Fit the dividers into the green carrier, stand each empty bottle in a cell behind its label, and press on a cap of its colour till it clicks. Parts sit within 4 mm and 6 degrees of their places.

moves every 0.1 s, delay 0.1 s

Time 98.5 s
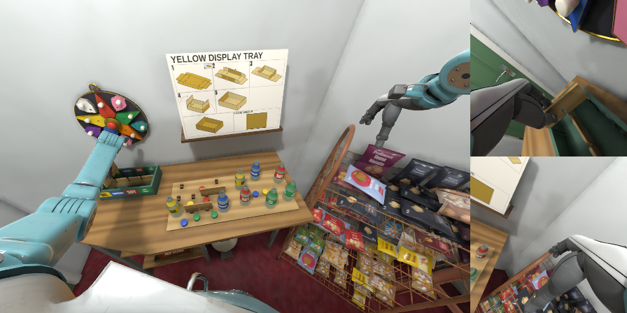C544 R596568345500600500526500597096t515488623i521606624m504606625e621546261 L360638360493600499599507513000t515460625i521445626m504445625e403593291

hold
hold
L500501500501500498500
L499501499502500496500
L499501499503500495500
L499502499502500495500
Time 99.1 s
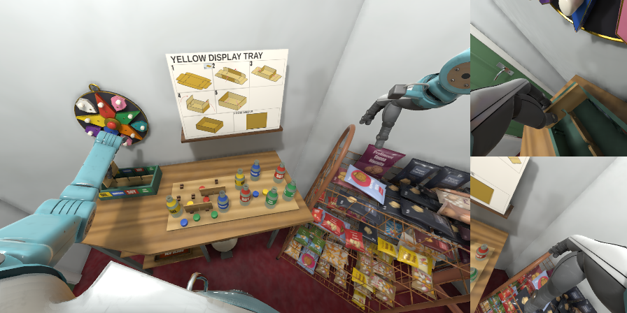C545 R596568345500600500526500597096t515488623i521606624m504606625e621546261 L360639359498600501599502513000t515460625i521445626m504445625e403593290

L500504500501500496500
L500507500
L500509500
L500510500
L500508500
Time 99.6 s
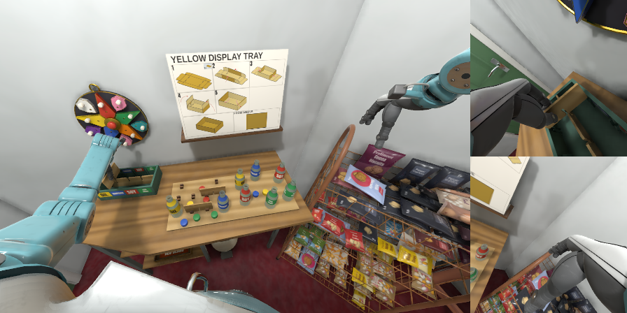C544 R596568345500600500526500597096t515488623i521606624m504606625e622546261 L360642359501600502599498514000t515460625i521445626m504445625e403594290

L500507500
L500505500
L500504500
L500502500
hold
